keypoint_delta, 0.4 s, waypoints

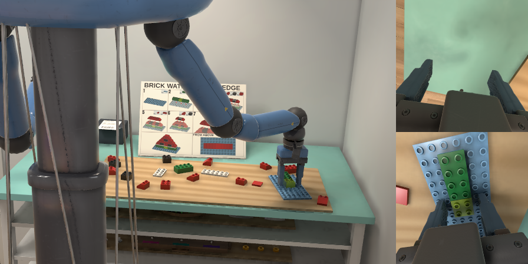R 340 732 1738, 0 100 0, 99 0 14, 53. L -498 654 1797, 0 100 0, 100 0 4, 94. Base. Camera 767, 1 31 95, 100 -4 0

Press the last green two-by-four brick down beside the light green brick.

R495470500500500501500500499 L500501500 B500500500
